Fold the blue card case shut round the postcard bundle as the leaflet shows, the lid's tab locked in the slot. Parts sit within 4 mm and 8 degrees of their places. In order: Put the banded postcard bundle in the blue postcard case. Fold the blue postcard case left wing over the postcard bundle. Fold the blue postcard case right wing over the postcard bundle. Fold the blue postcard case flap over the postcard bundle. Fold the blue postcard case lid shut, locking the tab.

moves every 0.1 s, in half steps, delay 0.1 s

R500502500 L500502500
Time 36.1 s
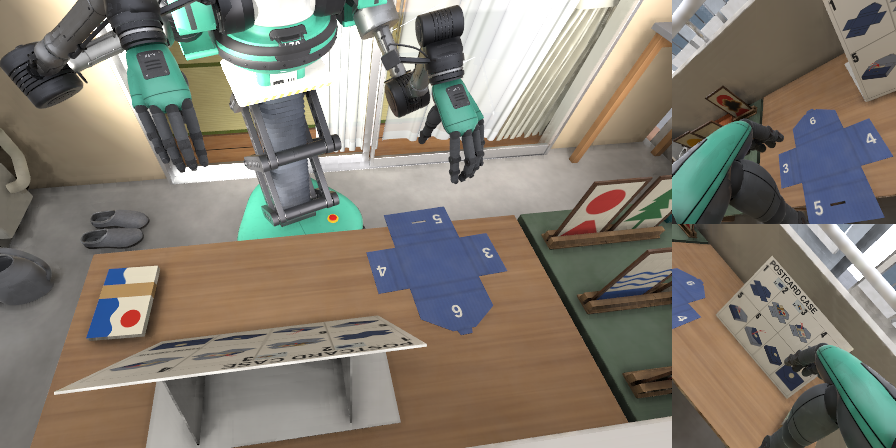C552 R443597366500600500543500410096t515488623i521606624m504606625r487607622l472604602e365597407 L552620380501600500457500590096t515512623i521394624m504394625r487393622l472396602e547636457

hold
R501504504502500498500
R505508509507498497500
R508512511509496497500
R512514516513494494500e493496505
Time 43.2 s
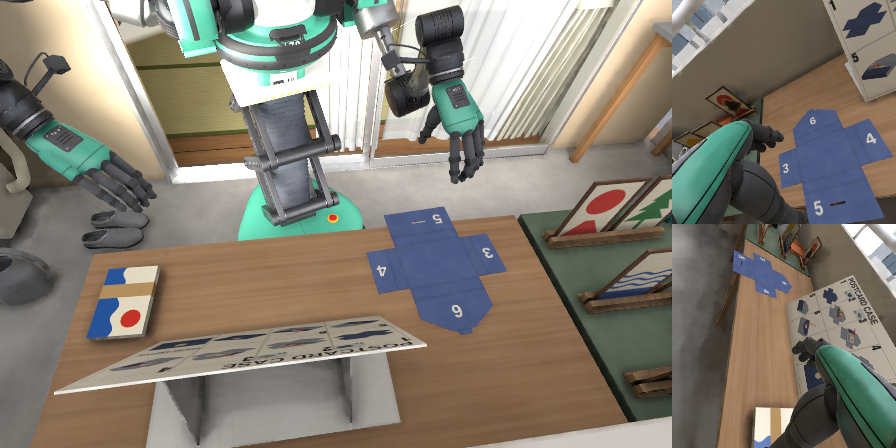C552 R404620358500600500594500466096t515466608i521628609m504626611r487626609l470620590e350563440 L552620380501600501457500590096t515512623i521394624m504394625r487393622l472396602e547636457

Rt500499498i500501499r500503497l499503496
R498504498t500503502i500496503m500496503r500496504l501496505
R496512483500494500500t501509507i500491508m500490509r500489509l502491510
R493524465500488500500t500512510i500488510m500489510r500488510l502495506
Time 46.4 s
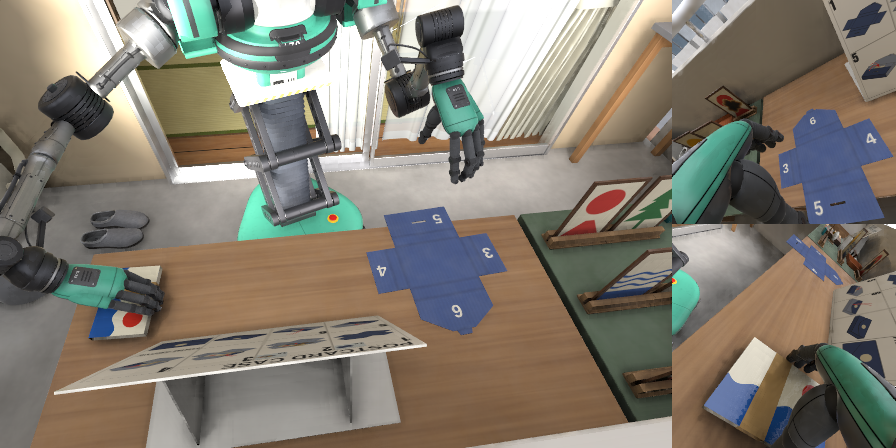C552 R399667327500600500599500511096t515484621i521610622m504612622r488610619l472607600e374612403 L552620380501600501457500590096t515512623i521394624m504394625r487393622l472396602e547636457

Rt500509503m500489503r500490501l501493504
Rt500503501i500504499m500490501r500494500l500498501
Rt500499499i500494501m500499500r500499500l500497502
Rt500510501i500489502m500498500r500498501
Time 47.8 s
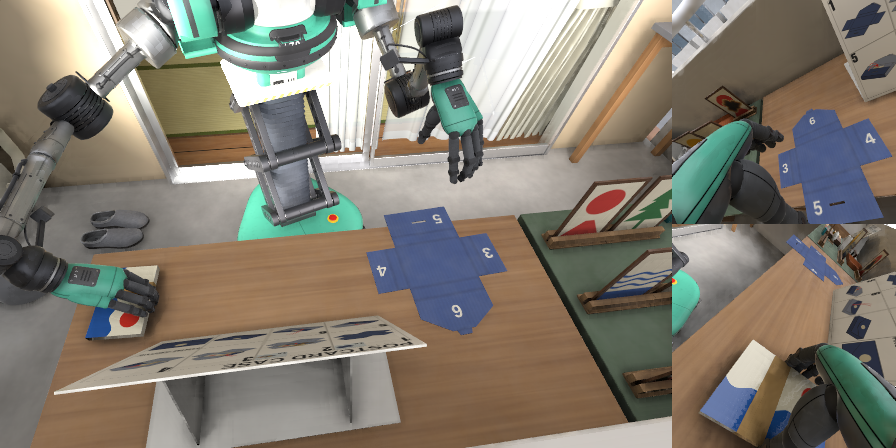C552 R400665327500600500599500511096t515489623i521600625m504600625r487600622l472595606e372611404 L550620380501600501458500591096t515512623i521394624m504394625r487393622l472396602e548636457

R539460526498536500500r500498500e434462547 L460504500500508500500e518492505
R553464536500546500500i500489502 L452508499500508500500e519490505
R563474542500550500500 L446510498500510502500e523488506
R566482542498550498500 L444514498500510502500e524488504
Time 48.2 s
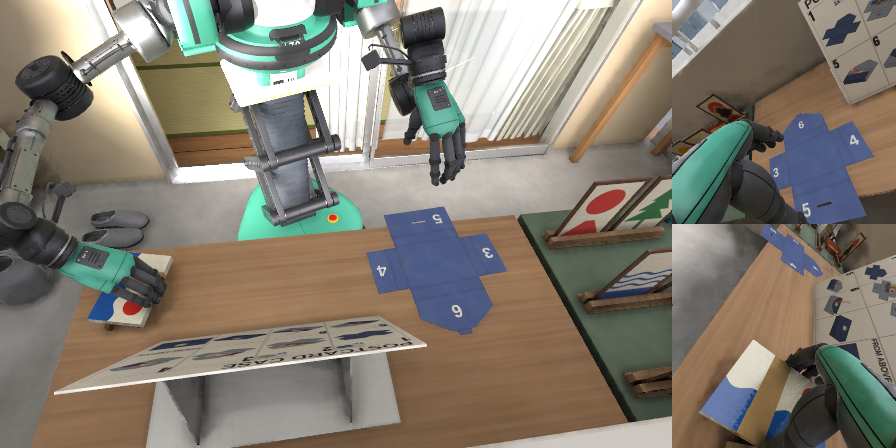C552 R409658333499600500599501484096t515490623i521600625m504600625r487600621l472595606e359601414 L541621380501600501463500593096t515512623i521394624m504394625r487393622l472396602e552633458

R566488542498550498500 L442518497500510502500e508494499
R567492540498550500500t499519503r501497501 L442520497500512500500e500498498
R569496541498550500500 L444524498500512500500e504496501
R569498541498550498500 L448528498500510502500e500502502
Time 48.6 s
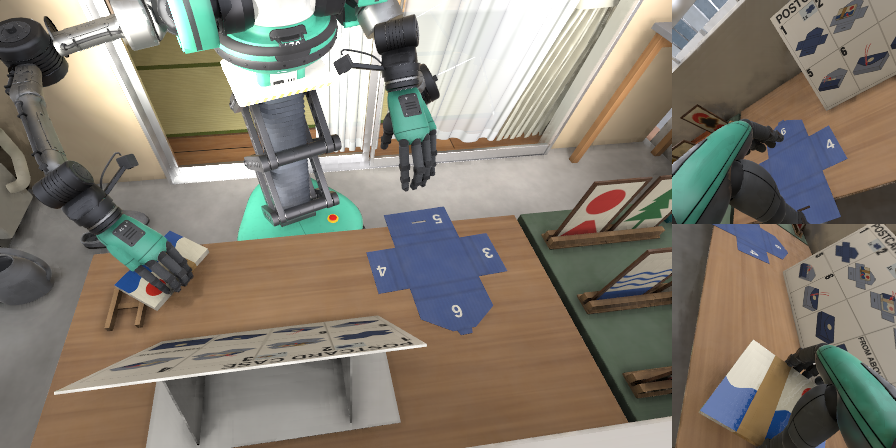C552 R423655342498600500586501449096t515490623i521600625m504600625r488600622l472595606e354590419 L529625379501600500471500596096t515512623i521394624m504394625r487393622l472396602e553632458

R571498539498550498500 L452532497500510502500
R571502537500550498500 L454540497500510502500
R572504535498550498500 L460544498500510502500
R570504535498550500500 L468546499500510500500
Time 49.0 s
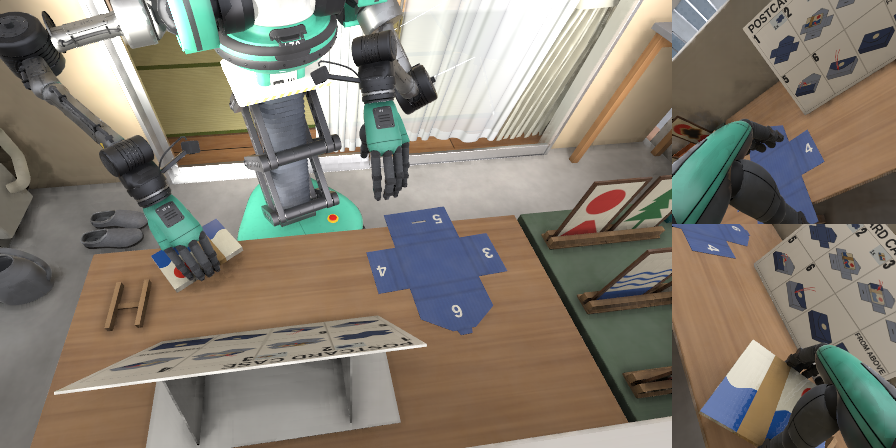C552 R436656350499600501566501425096t515490623i521600625m504600625r488600622l472595606e355592419 L520631379500600500478500597096t515512623i521394624m504394625r487393622l472396602e552634458

R570504533498552500500 L476544500500510500500
R570508531498552500500 L486540500498508500500
R570512531498548500500 L494534499498506502500
R572518529500540502500 L496526499500504502500
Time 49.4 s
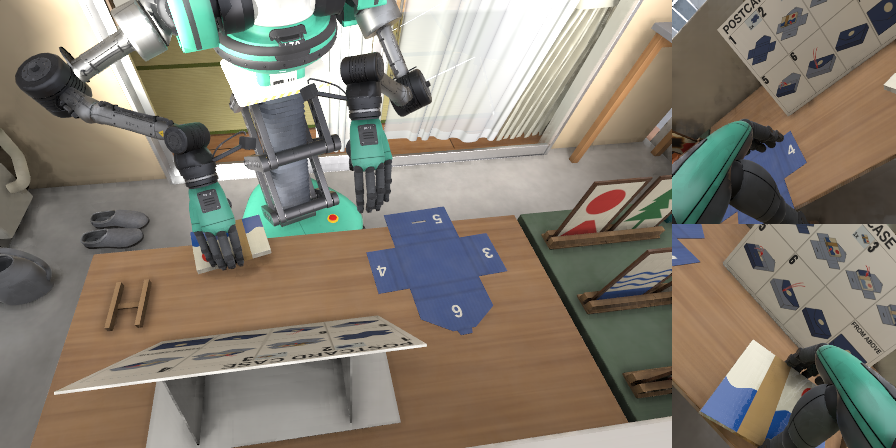C552 R451657357500600500534500406096t515490623i521600625m504600625r488600622l472595606e363610413 L514640378501600500484500599096t515512623i521394624m504394625r487393622l472396602e550638461

R569522527500530502500t500520503r500498500 L498522500
R554526520500516502500 L500518500500502500500
R534526513 L500514502
R515516506 L500508502500502500500
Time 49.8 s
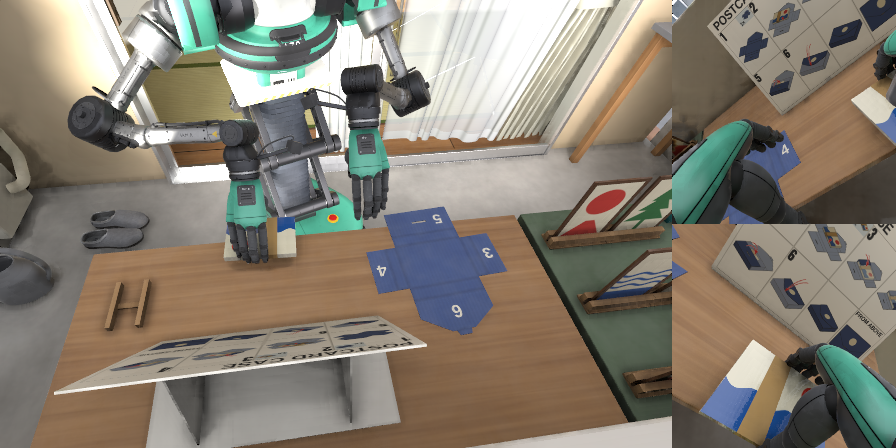C552 R464661362500600500512500401096t515490623i521600625m504600625r488600622l472595606e379627408 L514644378500600500487500599096t515512623i521394624m504394625r487393622l472396602e550640464

hold
hold
hold
B502503500
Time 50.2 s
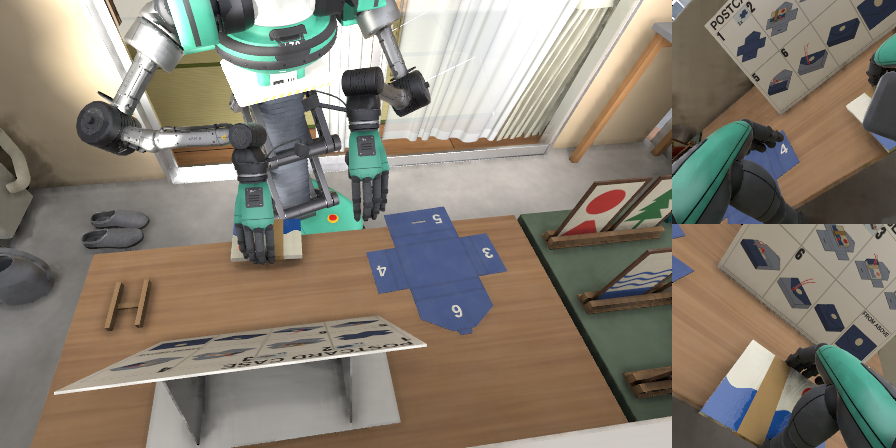C552 R466663362500600500512500401096t515490623i521600625m504600625r488600621l472595606e381628408 L514645378500600500488500599096t515512623i521394624m504394625r487393622l472396602e550640464

B505510501
L502502500 B511519502
B516528504
B521537505
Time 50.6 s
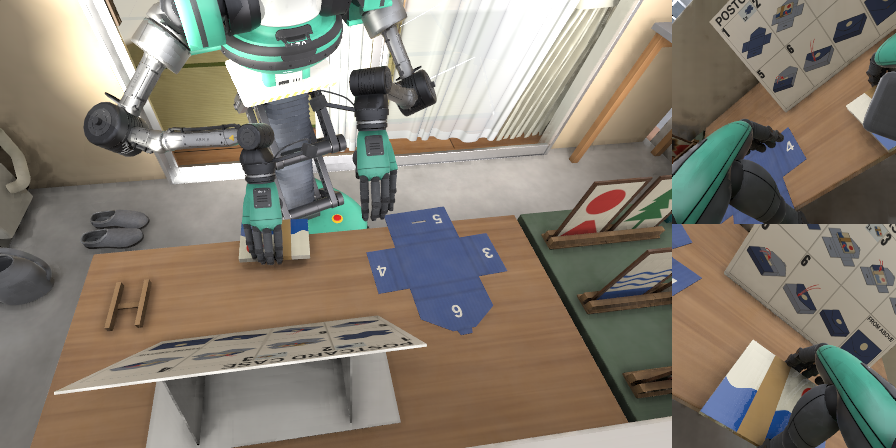C552 R473663362500600500513500401096t515490623i521600625m504600625r488600621l472595606e386628407 L520645378500600500487500599096t515512623i521394624m504394625r487393622l472396602e555640464

B525545505
B529551505
B531555506
B533558507
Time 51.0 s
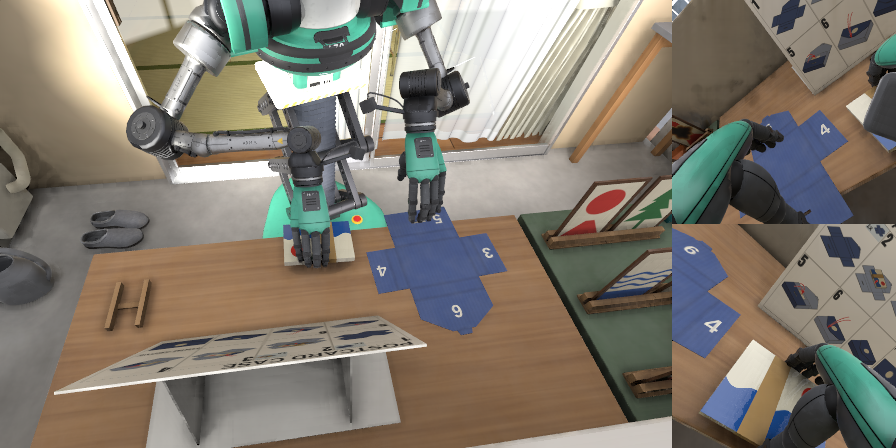C552 R498663360500600500515500401096t515490623i521600625m504600625r488600621l472595606e408628404 L545645377500600500486500599096t515512623i521394624m504394625r487393622l472396602e576640464

R502502500 B533559507
B533558507
B532556507
B529553506
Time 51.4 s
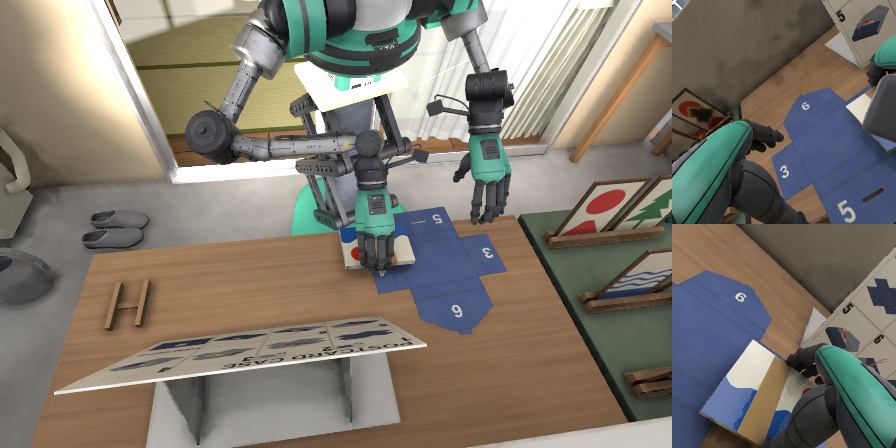C552 R530663359500600500517500401096t515490623i521600625m504600625r488600621l472595606e438628401 L576645377500600500483500599096t515512623i521394624m504394625r487393622l472396602e605640464

B526547506
B523540505
B518531504
B512522502
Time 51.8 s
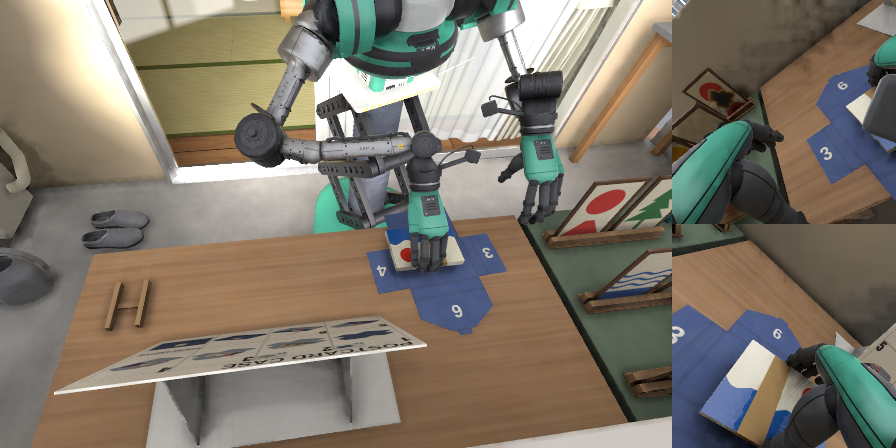C552 R554663359499600500518500402096t515490623i521600625m504600625r488600621l472595606e463628399 L600645377499600500482500598096t515512623i521394624m504394625r487393622l472396602e629640465

R494500501500500498500 B507513502
hold
hold
hold
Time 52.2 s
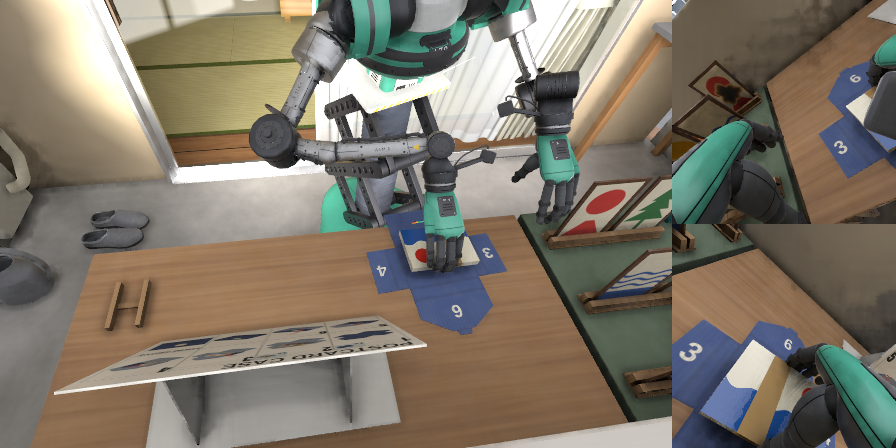C552 R559663359500600500519500402096t515490623i521600625m504600625r488600621l472595606e471628399 L605645378500600500481500598096t515512623i521394624m504394625r487393622l472396602e637640466

hold
hold
R504516491502498498500
R504532482503496497500
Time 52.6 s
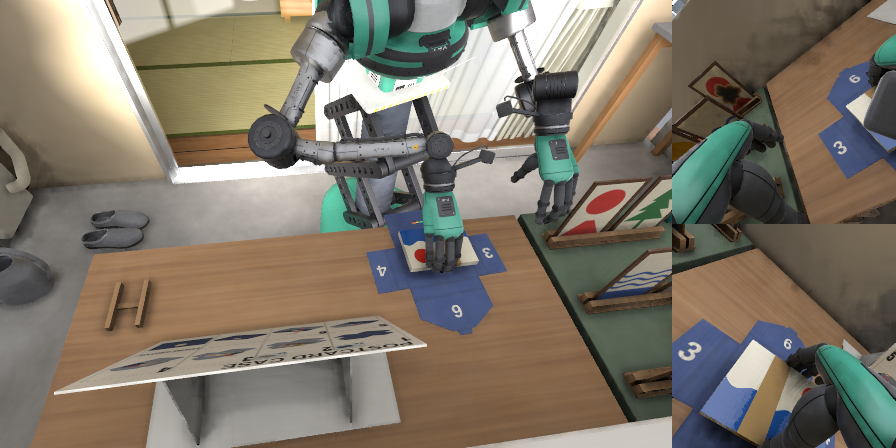C552 R559663359500600500519500402096t515490623i521600625m504600625r488600621l472595606e471628399 L605645378500600500481500598096t515512623i521394624m504394625r487393622l472396602e637640466

R503536484503496495500
R502532492503496495500
R501524496503496497500t501521504i499490502m501495501r499497500
R500516498
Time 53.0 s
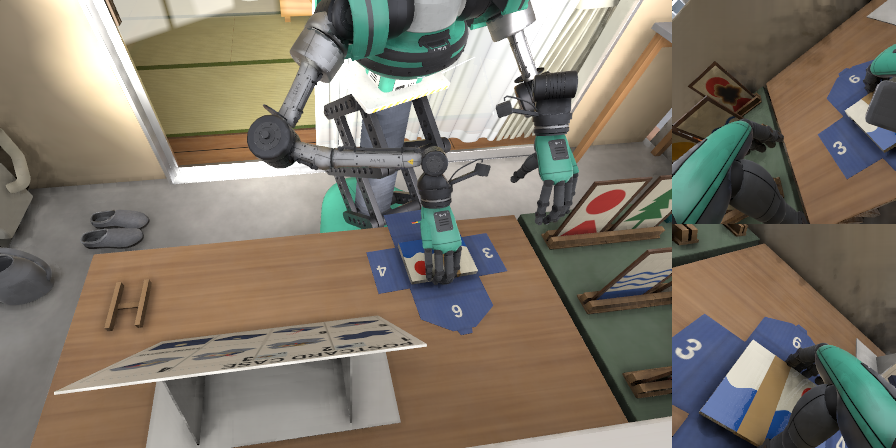C552 R560670356503600503522502402096t515490623i521600625m504600625r488600621l472595606e470629400 L605645377500600500481500598096t515512623i521394624m504394625r487393622l472396602e636640466

R500510500
Rt499523503i500488502r500496501
hold
Rt499524503m501494501
Rt499518503i500491502m501496501r500497500l501499501
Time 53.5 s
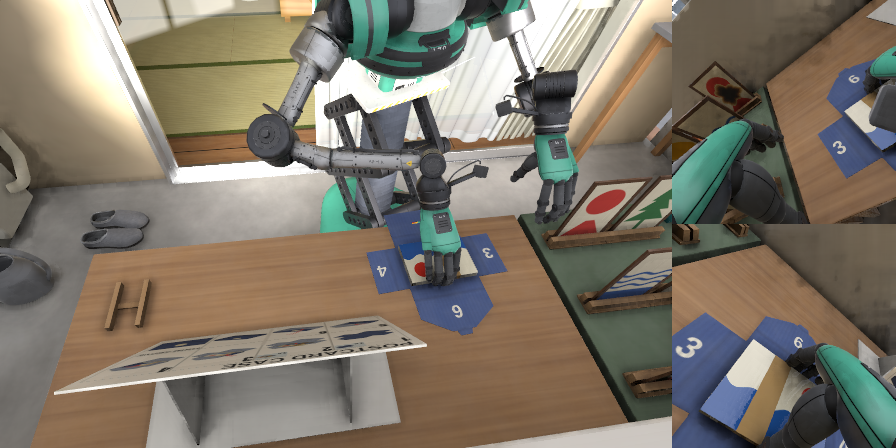C552 R560671355504600502522501403096t516490623i521601625m504600625r487600621l472595606e469629400 L605645378500600500481500598096t515512623i521394624m504394625r487393622l472396602e636640466

Rt500506501i500497500m500499500r500499500l500500501
Rt500499500i500501500m500501500r500501500
Rt500499500i500502500m500502500r500502500l500501499
Rt500499500i500502500m500503500r500503500l500504498
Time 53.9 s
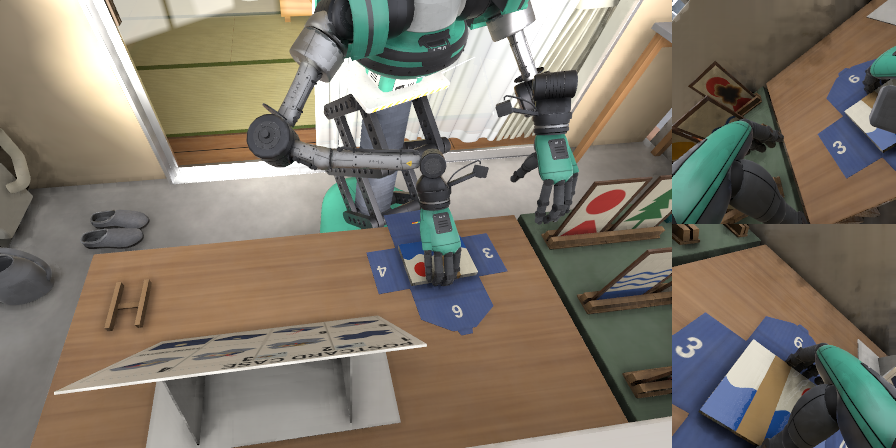C552 R560671355504600502522501403096t516488623i521601624m504600625r487600621l472594607e469629400 L605645378500600500481500598096t515512623i521394624m504394625r487393622l472396602e636640466

Rt500499500i500502500m500504501r500503500
Rt500497499i500505499m500508500r500506500l499507497
Rt500493496i500509496m500514497r500510497l499512494
Rt499495497i500507496m501516495l500511494
